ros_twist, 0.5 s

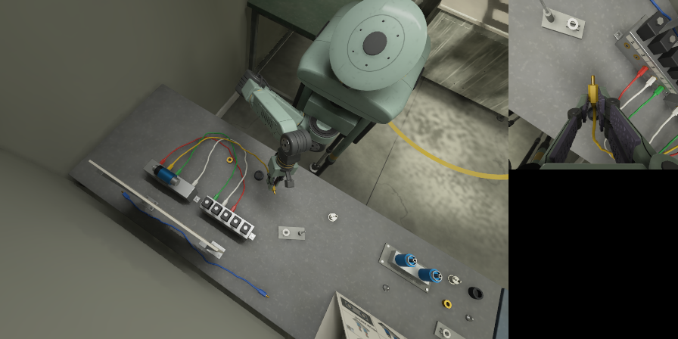R 541 -44 150, 22 -1 -97, 68 -72 16, 14. Base. Camera 835 -5 968, -34 -15 -93, -54 84 7

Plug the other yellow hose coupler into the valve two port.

twist: {linear: {x: 0.152, y: -0.074, z: -0.030}, angular: {x: 0.13, y: -0.28, z: -0.65}}
gripper: {position: 0.000}
cmd_vel: {linear: {x: 0.000, y: 0.000}, angular: {z: 0.000}}
